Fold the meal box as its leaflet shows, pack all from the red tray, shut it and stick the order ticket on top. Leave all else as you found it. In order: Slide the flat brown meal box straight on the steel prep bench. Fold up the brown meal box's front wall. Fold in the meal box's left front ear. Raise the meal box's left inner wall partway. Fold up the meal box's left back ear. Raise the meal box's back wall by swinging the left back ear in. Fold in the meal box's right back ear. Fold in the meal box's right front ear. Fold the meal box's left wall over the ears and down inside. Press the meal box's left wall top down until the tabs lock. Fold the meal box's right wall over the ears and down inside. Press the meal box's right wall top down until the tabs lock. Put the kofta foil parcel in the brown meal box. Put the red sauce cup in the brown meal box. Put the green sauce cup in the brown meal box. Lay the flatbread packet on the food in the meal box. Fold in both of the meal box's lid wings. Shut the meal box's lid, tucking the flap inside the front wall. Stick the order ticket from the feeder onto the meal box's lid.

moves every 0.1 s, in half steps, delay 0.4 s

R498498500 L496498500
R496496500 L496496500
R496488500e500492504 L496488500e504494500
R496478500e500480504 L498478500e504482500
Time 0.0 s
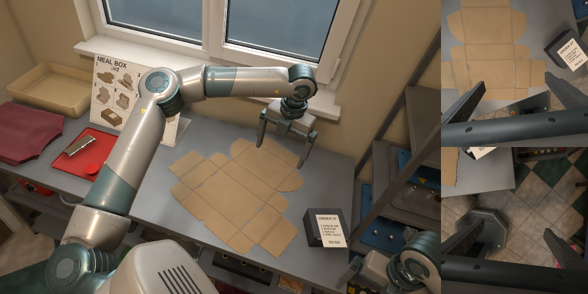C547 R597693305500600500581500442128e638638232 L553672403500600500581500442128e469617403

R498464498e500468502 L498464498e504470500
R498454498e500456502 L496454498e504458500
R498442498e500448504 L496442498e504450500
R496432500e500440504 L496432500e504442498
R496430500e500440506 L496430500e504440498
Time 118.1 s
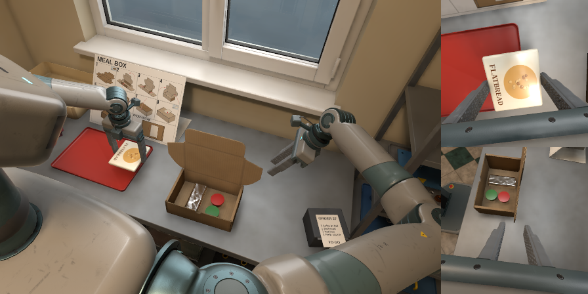C547 R551688405453587513532503595040e600623312 L427720438500600501594500466108e351622411

L644490414e639522522
L655494431e653522517
L661496443500498498500e662522507
L664498449
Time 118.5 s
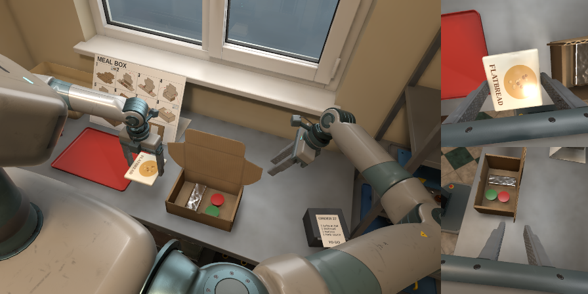C547 R551688405453587513532503595040e600623312 L446716419500600500595501468108e363624414

L664500453
L650506459
L624510467
L585512478
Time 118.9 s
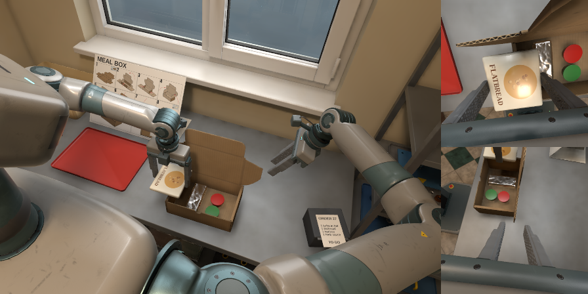C547 R551688405453587513532503595040e600623312 L471716409499600500595501468108e386627417

L545508488
hold
hold
hold
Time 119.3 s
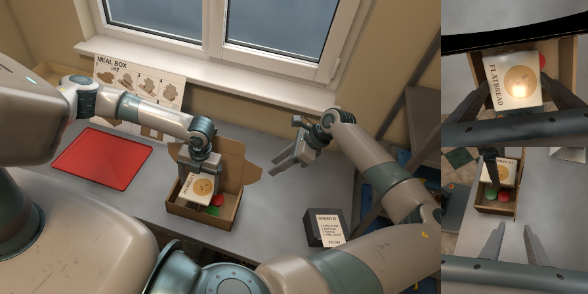C547 R551689405453587513532503595040e600623312 L494717403499600500595501469108e410631415

hold
hold
L498534498e510514492
L498566496500498500500
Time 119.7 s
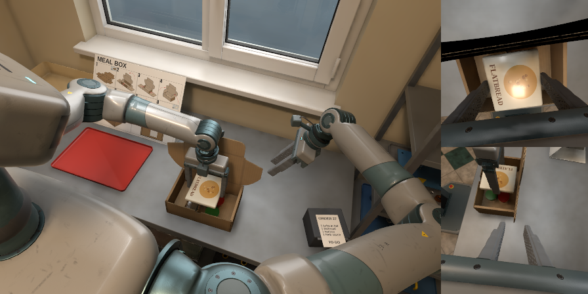C547 R551688405453587513532503595040e600623312 L498718402500600500595500469108e415633413

L498578496
L498568496500498500500
L498548498
L496534498
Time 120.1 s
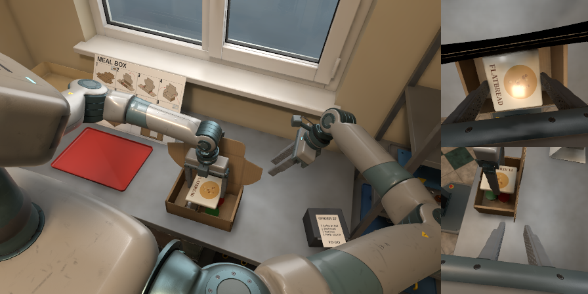C547 R551688405453587513532503595040e600623312 L498721402500600500595500469108e416633413

hold
L496508498
L498502500
hold
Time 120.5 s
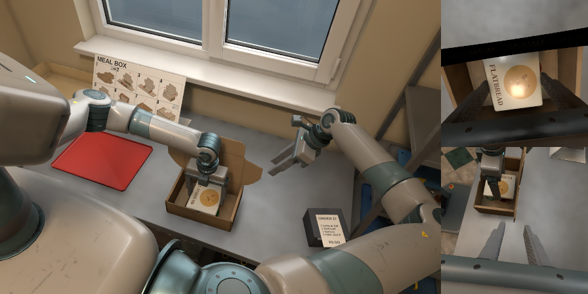C547 R551689405453587513532503595040e600623312 L499732401500600500595500470108e417639410

hold
hold
hold
hold
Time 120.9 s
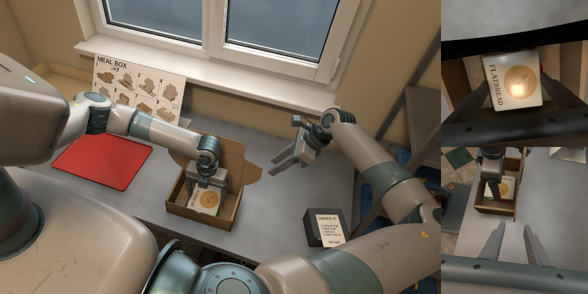C547 R551688405453587513532503595040e600623312 L498734401500600500595500470108e417641409

L496498498
hold
hold
L496498500500500500514
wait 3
L494474500500502500500
L488432501500504500500
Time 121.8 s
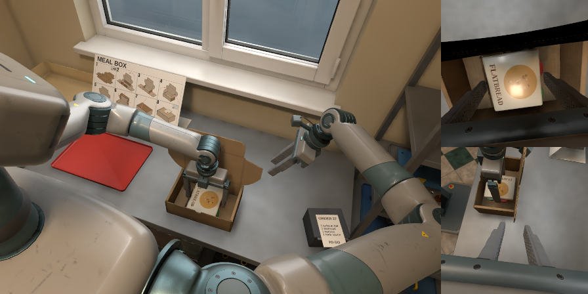C547 R551688405453587513532503595040e600623312 L498734401500600500595500470122e417641409

L472396505500512500500e471436533
L450380510500524500500e450422540
L425384515500538500500e428418541
L405392520500548500500
L393400525500556500500
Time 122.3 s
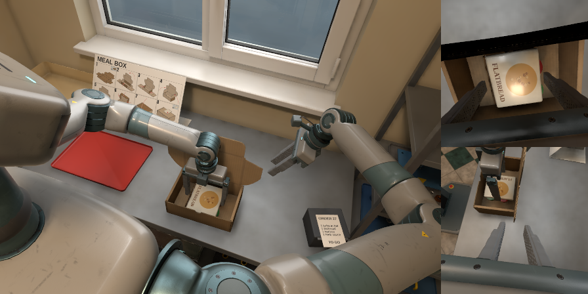C547 R551689405453587513532503595040e600623312 L497728402500600500595500469122e416639410

L393406529500562498500
L398412538500570494500
L410420544500576490500
L418426550501580486500
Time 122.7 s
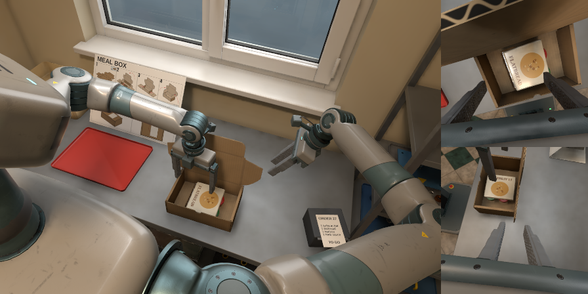C547 R551688405453587513532503595040e600623312 L486710405500600501587500450122e406626417

L426432555501584484500e388450493
L435440559501586482500
L451450564503586482500
R498498498 L471466567503586480500
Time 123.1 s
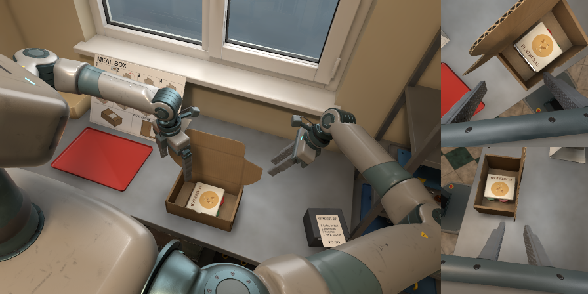C547 R551688405453587513532503595040e600623312 L471697411505600500561497421122e387616420

L493482572505586480500
L507496570505578482500
L513504559507564484500
L512506541505544488500
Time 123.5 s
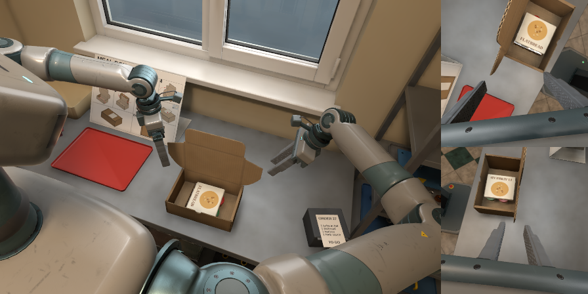C547 R551688405453587513532503595040e600623312 L462688421514599496519494402122e369609418

L507502522504526492500
hold
hold
hold
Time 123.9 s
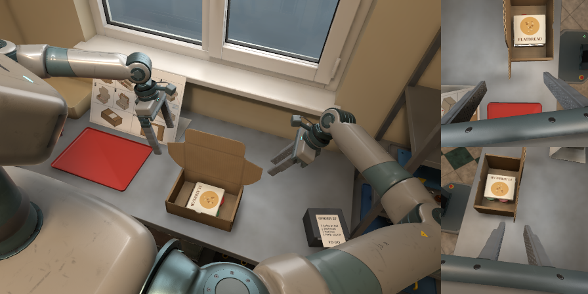C547 R551688405453587513532503595040e600623312 L462687431521597491477496403122e366610418

hold
hold
R478530505500498500482 L506534494500500500460e518514503
R460562510 L512570493500500500460
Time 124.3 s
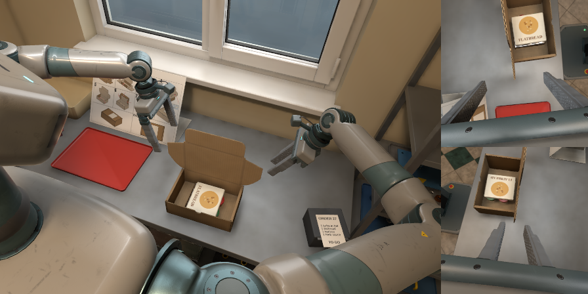C547 R551688405453587513532503595040e600623312 L463687433522597491470498405122e366611417

R443588514 L519596489498500500460
R443594516500498500500 L521602489500500500460
R451580512 L518584491500500500460
R464560506 L512562491500500500460
R478534503 L508534492500500500480
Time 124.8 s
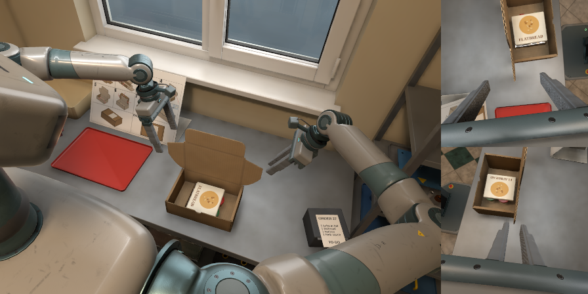C547 R549692405453587513531503595022e599625314 L464691433522597491470498405093e367612418

hold
hold
R498500498 L498502498
hold
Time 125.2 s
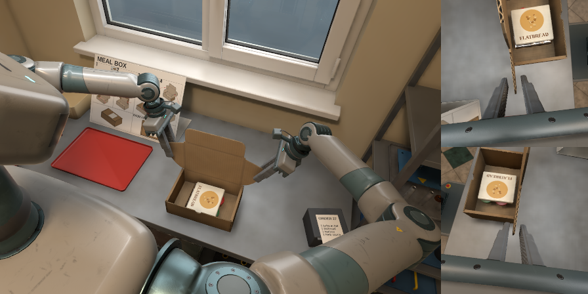C547 R541706408453587512530503595022e594632318 L467706432522597490469497405025e372620417

hold
hold
hold
R498496498
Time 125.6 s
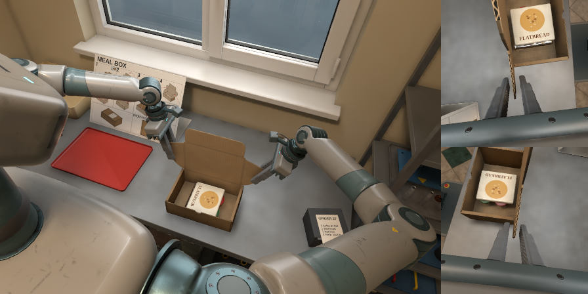C547 R540708408453587512531503595022e593634318 L468708431522597490469497405022e373622417

R496496500
hold
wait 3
R498498498500500500494 L498498498502500500494
hold
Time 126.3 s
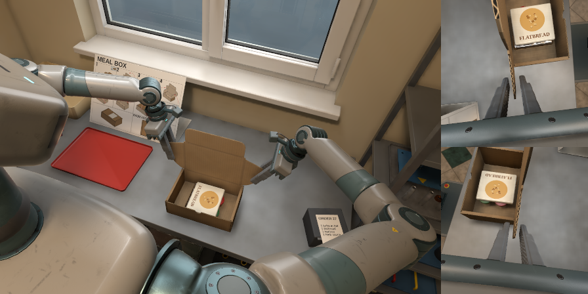C547 R539708408453587512531503595022e593634318 L468708431522597490469497405022e373622417

R498498498500500500494 L498498498500500500494
hold
R500498498502500500497 L500498498500500500497
hold
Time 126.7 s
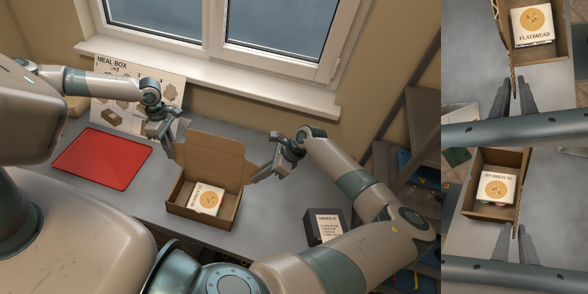C547 R539708408453587512531503595016e593634319 L468708431522597490470497405016e373622417

R500498498500500500497 L500498498500500500497
hold
R496498494500510500500 L498498494500488500500
R493496488500530498504 L497498488500470500500
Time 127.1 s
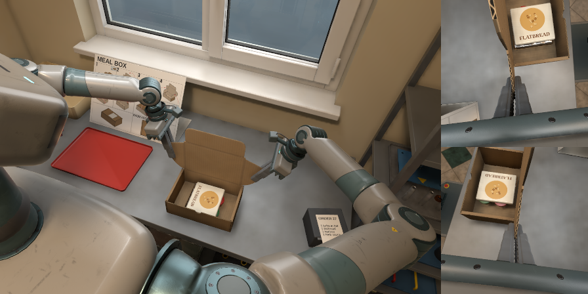C547 R539708408453587513531503595003e593634319 L468708431522597490470497405004e373622417

R489498479500550498500e524492457 L495498480502450500500e486498497
R485498473500568498500 L497496472502432500504
R479498471498578498500e518514445 L499496466500420502500
R475496473498584498500e502546446 L503496466500414502500e496538490
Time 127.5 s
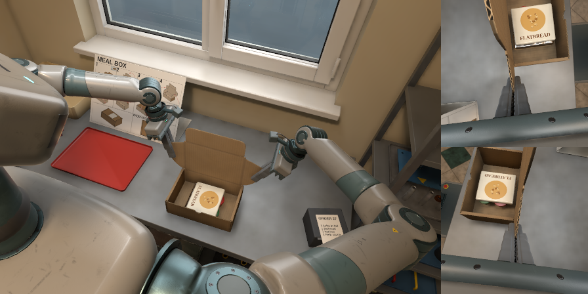C547 R539708408453587514533503594002e594634318 L468708431522597491472497404002e373622417

R471496475498588498500e484580453 L505496466498412502500
R467498481498594498500e457614466 L511496466500406502500
R463498482498602498500e431640483 L518496465500398502500
R462498488500606498500e413636510 L526498465500394502500
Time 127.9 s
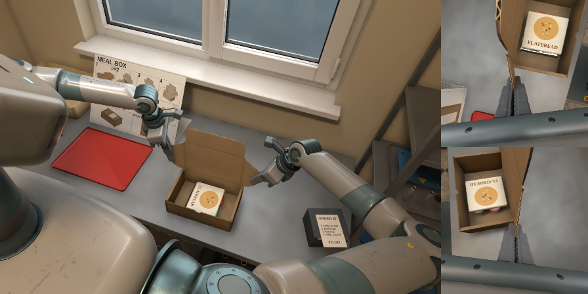C547 R537708404462588530565502576002e598633309 L467708427523597500509498400002e370622416

R462498492500606498500 L529498469500396502500
R464498498500598498500 L529498475500404502500
R466498503500588498500 L529498479500412502500
R472502499508570496500 L521502481508432496500
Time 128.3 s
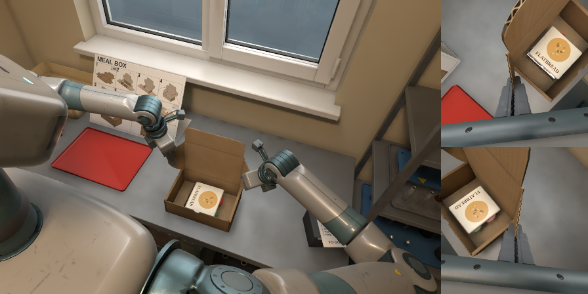C547 R532708401483588544594501533002e594648302 L469708422518598512558499419002e371628415

R476508491522548495500 L511508476522452491500
R481518479540528490500 L501518470539472486500
R485526469557514484500 L494526464555486480500
R488532465565506481500e485556387 L492532464563494479500e501572466
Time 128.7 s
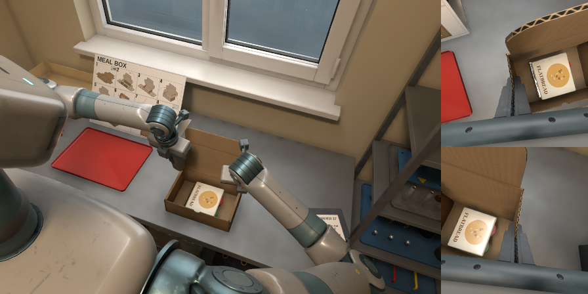C547 R527708401509588546598500481002e579665308 L474708418509598520591500459002e382634415

R489534468565502479500e483550383 L491534468565498479500e506576462
R491532474559500481500e481542397 L493532476559500481500e512570462
R493528482549500482500e478536417 L495528484551500484500
R495520486535500488500e482524445 L497518488534500490500
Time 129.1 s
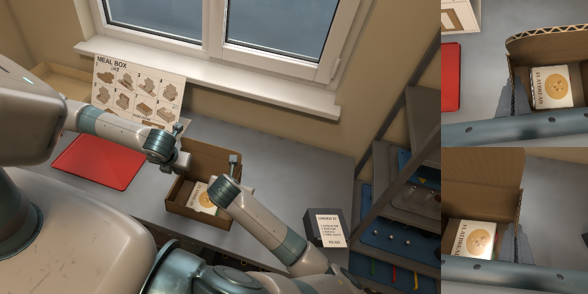C547 R524710398523575562593501464002e572675304 L474711414512590543597499474002e386642412

hold
hold
hold
L498500498502498500500
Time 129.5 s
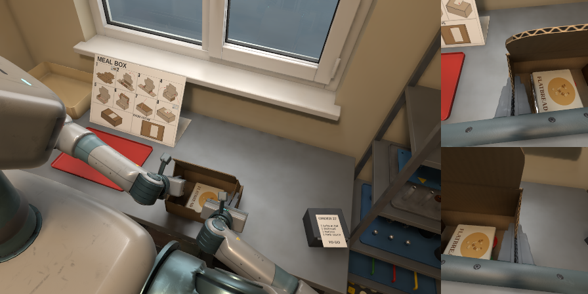C547 R523715395529549582594503465002e569682287 L473716411521570568596497473002e386653406

hold
hold
hold
R498500498500500500490 L500498500500500500540
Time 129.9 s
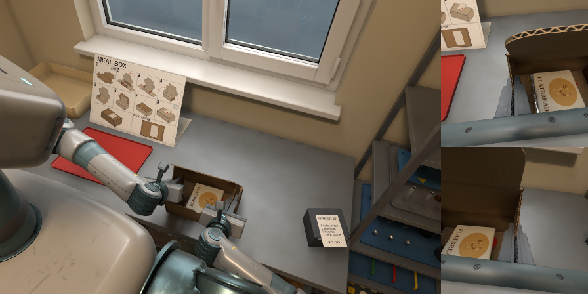C547 R523716394530544585594503465002e568684283 L473717410522566572596497473002e387656404

L500498500500500500540
L500498500500500500540
R498500498 L498498498500500500527
L498498498
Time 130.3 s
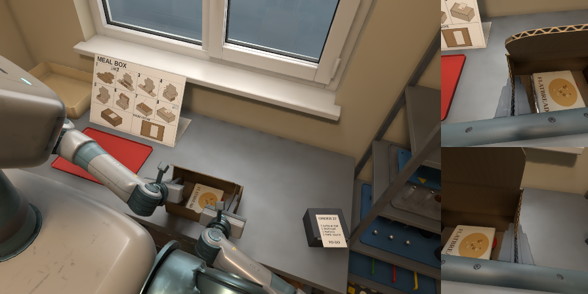C547 R523716394530544585594503465002e568684283 L473717410522566572596497474002e387656404

hold
L498498498
L491474474
L479440441
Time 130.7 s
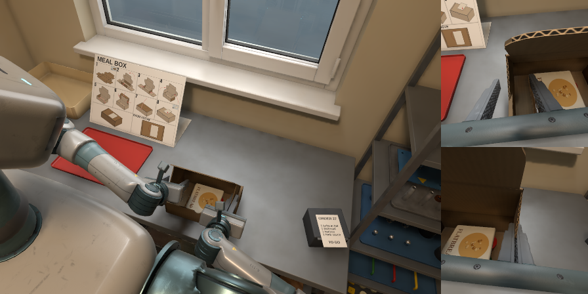C547 R523716394530544585594503465002e568684283 L473717410522566572596496474062e387656404

L467416428496510508500e504482510
L459410436491522520500e495452528
L451416466485536533500e474412547
L446422492478548547500e455376560
R500500500500496498500 L444428508472558555500
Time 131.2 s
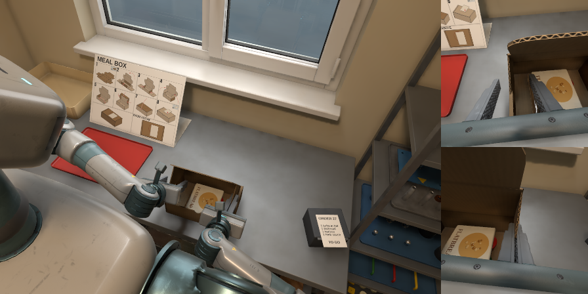C547 R523716394530544585594503465002e568684283 L472712405522566572596496473062e387657404

R502500500498492496500 L443428514467562559500
R502500502498492494500 L455428518467566557500
L473426523468570553500
L495426528466574547500
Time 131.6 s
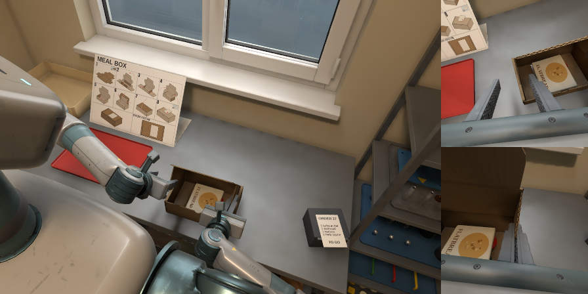C547 R523716394530543585594503465002e568684283 L464699400523576561588511454062e384646410

L515424533464576540500
L528424535464578536500
L538424536465578532500
L561440531469578527500
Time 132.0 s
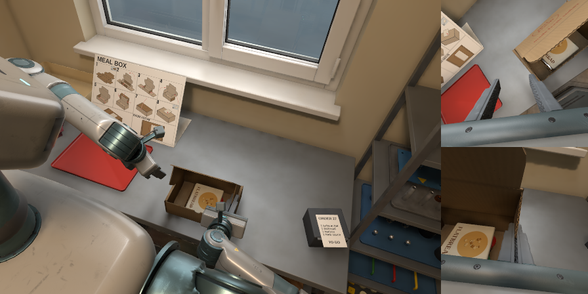C547 R523717394528543586595500468002e569683283 L458689403515590540560524423062e375622417

L587464522471574521500e594458512
L616490511477570517500
L636510504481566511500
L623528481488552507500
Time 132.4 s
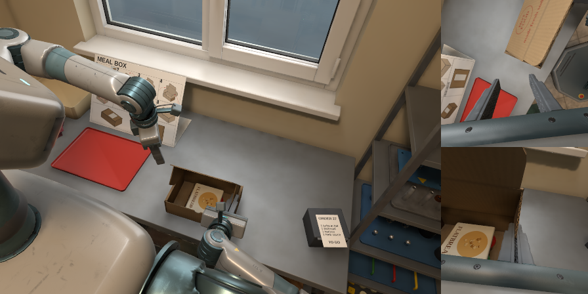C547 R523717394528543586595500469002e570683283 L462677409507598517518516403062e375603420

L594540458
L552544444
L518544447
L498544456500502498500
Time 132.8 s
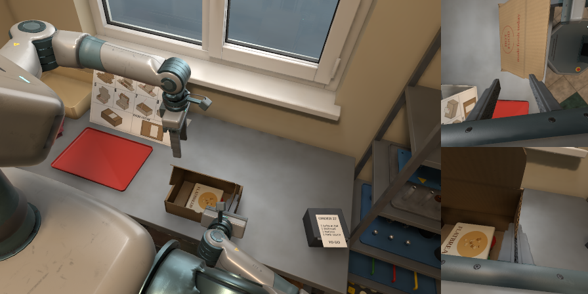C547 R523717394528543586595500469002e569682283 L480676412501600502479502402062e393598421

L492546466e502528498
L491550474e500530498
L493552482e500528498
L496552492510500496500
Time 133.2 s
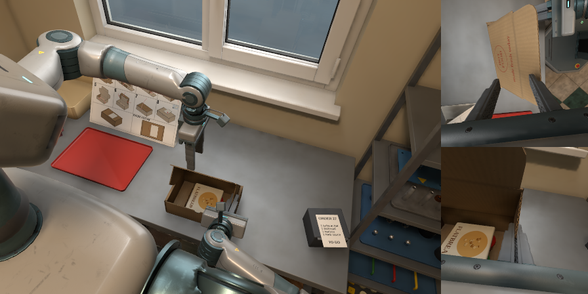C547 R523717394528543586595500469002e569682283 L489683404499600500470500405062e406603420

L498552502520500493500
L502544508530500489500
L503534516537500488500
L505524520539500488500
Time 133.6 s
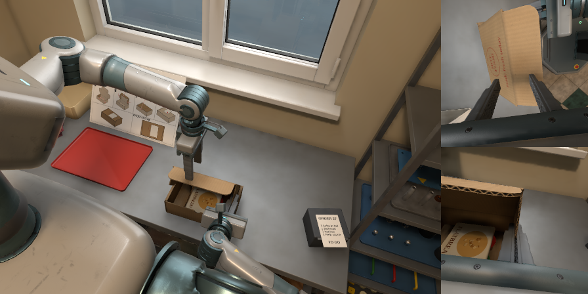C547 R523717394528542586595500469002e569683283 L488690400500600499469499405063e407607420

L505520522539500488500
L505514518530500489500
L501508512520500493500
hold
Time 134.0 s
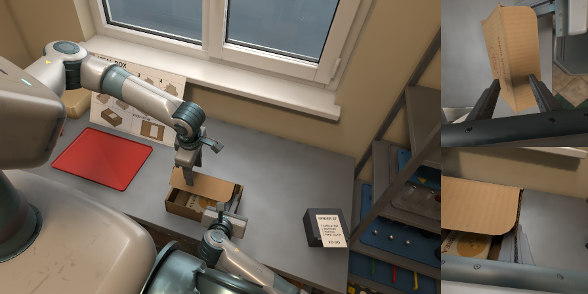C547 R523717395528543586595500469002e569683283 L488696401505599514469515406063e407610420

hold
hold
hold
L498502502502498500460
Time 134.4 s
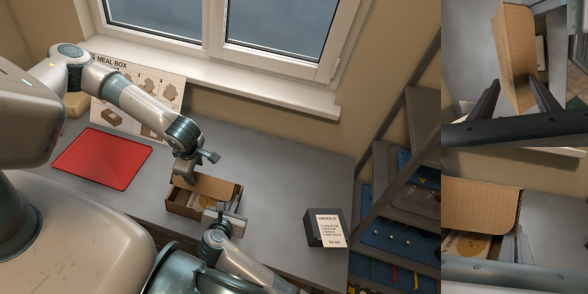C547 R524717395529543586595500468002e569683283 L489698404509595529470530409062e409612419

L498502502502498500460
L498502502502498500460
L500500502502500498490
L500500500502500498493
hold
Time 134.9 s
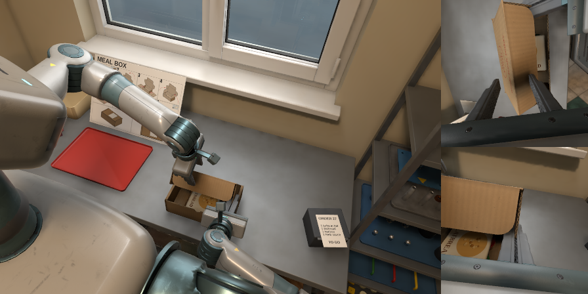C547 R524717395529543586595500468002e569683283 L489698404510595529470531410062e409612419

hold
hold
hold
hold
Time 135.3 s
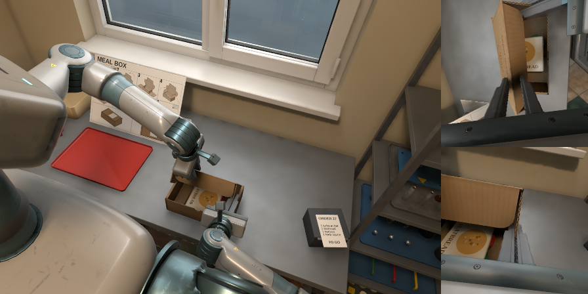C547 R524717395529543585595499468002e569683283 L489698404509595530470532410020e409612419

R496498498500498502528
hold
R498498498
hold
R496496490
R488486465
